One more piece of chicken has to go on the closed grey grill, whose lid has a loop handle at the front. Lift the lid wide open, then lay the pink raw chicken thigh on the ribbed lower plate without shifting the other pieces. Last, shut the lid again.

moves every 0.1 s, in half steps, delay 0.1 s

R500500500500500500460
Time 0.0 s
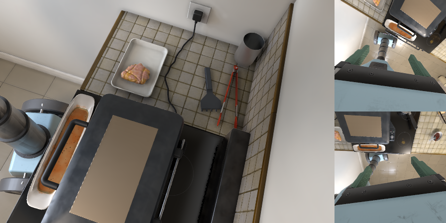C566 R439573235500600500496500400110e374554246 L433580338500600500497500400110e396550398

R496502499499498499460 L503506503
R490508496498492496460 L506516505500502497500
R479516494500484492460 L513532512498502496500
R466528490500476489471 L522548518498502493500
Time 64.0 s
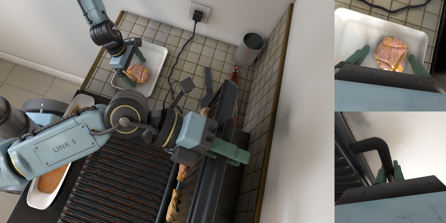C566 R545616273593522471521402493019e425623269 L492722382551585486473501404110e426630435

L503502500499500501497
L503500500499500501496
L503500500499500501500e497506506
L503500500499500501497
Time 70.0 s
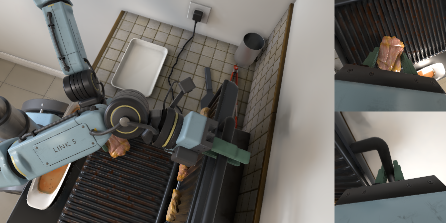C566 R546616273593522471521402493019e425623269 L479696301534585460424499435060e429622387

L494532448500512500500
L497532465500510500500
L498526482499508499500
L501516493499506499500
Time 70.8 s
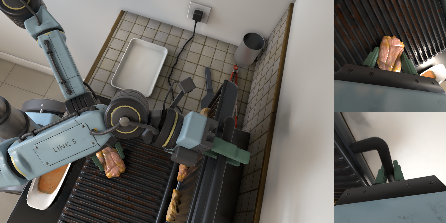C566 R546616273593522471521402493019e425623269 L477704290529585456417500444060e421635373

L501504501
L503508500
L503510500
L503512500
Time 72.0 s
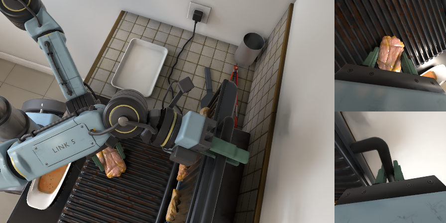C566 R545616273593521471520402493019e425624269 L477705290530585456417500444060e420636372

L500500500500500500540
L503500500500500500540
L503500500501500501526
hold
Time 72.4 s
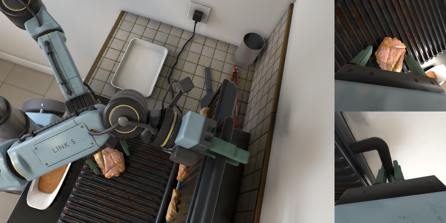C566 R545616273593521471520402493019e425624269 L477705290530585456417500444102e421635373

hold
hold
hold
L502488504
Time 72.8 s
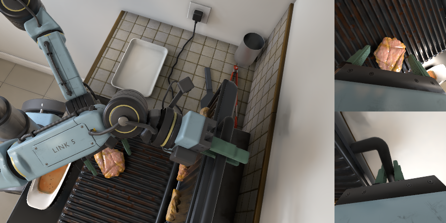C566 R545616273593521471520402493019e425624269 L477705290529585457417500444106e420635372

L500468506
L496442513
L489424523
L483420544e535424577
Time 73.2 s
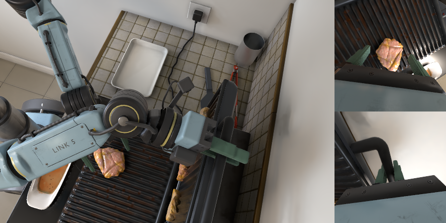C566 R545616273593521471520402493019e425624269 L476696292530585457417500444106e424630377

L478430564e533422588
L476450582e523432595
L475470591e515452601
L474484599e508464603
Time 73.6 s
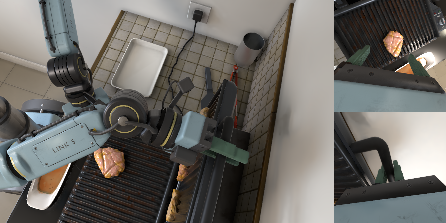C566 R545616273593521471520402493019e425624269 L471682307530585456417500444106e431614395

L474494601e499468603
L475500600e494478598
L475504600e488486595
L477506601e481486597
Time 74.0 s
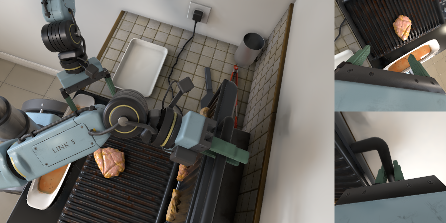C566 R545616273593522471520402493019e425624269 L465680329530585456417500444106e431607417

L477508601e475492597
L477508601e469496594
L477508601e462498593
L478510600e455498592
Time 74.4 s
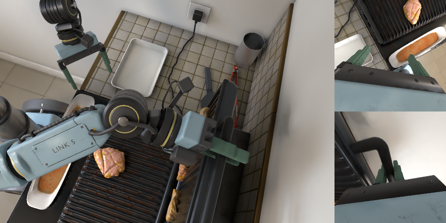C566 R545616273593522471521402493019e425624269 L459681351530585456417500444106e425605439

L479512598e451500585
L481510588e449502578
L484508576e453502565
L491506551e466500542
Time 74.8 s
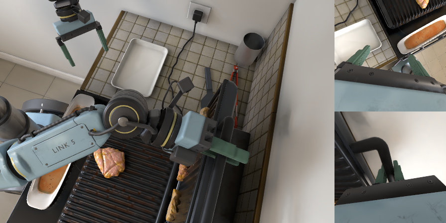C566 R545616273593522471521402493019e425624269 L454683372529585456417500444106e415605458

L495506531e478500526
L499504513e492500509
L502502504
hold
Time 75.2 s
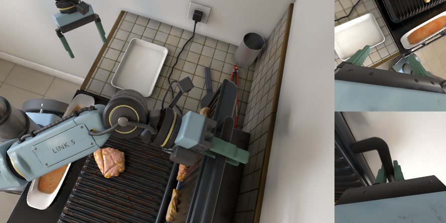C566 R545616273593522471521402493019e425624269 L452684378529585456417500444106e409605464

L503502500
hold
R499502501500500503500
R485502505502500504500
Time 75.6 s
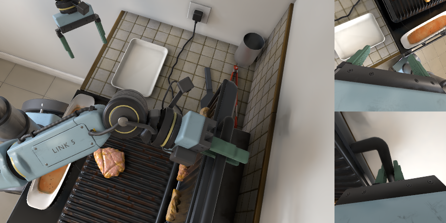C566 R545616273593521471520402493019e425624269 L452684378529585457417500444106e409605464

R469504510502500507500
R461504513503500508500
R461504513502500510500
R466506510502500510500
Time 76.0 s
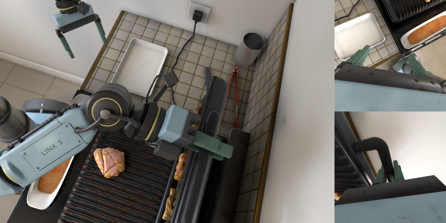C566 R537616276593524472523403493019e423628263 L452684378529585457417500444106e409605464

R480504506
R493502502
R501502499502500504500
hold
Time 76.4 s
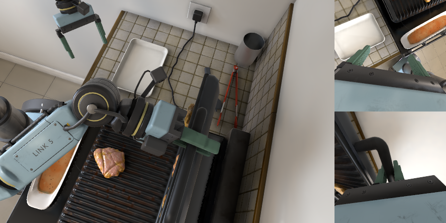C566 R533616277592526472525404492019e421630260 L452684378529585457417500444106e410605464

hold
R500500500
hold
R500502500
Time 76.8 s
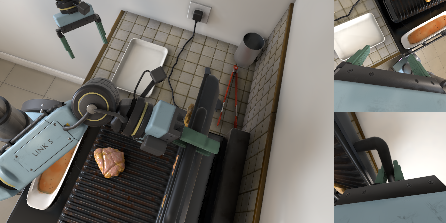C566 R533616277592527472525404492019e421630260 L452684378529585457417500444106e410605464

hold
hold
hold
R500502500
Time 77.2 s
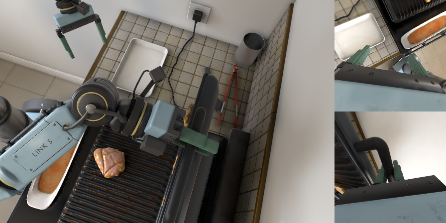C566 R532616278592526472525404492019e421630259 L452684378529585457417500444106e410605464

hold
hold
R501502499
hold
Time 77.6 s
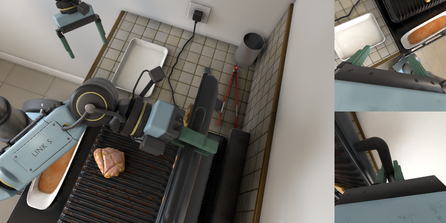C566 R532617278592526472525404492019e421630259 L452684378529585457417500444106e410605464

hold
R500502500
R499502499
hold
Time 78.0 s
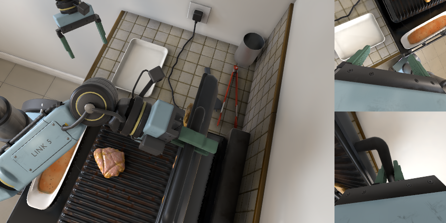C566 R532617278592526472525404492019e421630259 L452684378529585457417500444106e409605464

R501502499
hold
hold
R500502500500500506500
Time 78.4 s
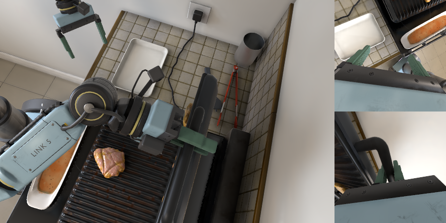C566 R532617278592526472525404492019e421630259 L452684378529585457417500444106e410605464

R499502499
hold
R501502499502502504500
hold
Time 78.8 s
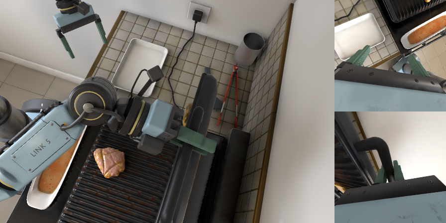C566 R531617278592527472526404492019e421630259 L452684378529585457417500444106e409605464

hold
R501502499
R499502499
hold
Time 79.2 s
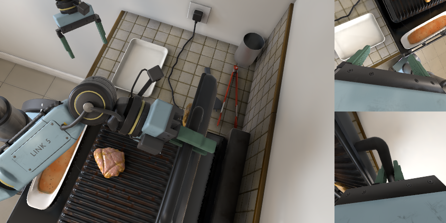C566 R531617278592528472526404492019e421630259 L452684378529585457417500444106e409605464

hold
hold
hold
R500504500502500504500
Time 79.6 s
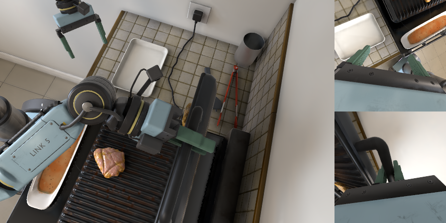C566 R531617278592527472526404492019e421630259 L452684378529585457417500444106e409605464

R490504502
R479506505502500507500
R476506505
R479506505502500507500
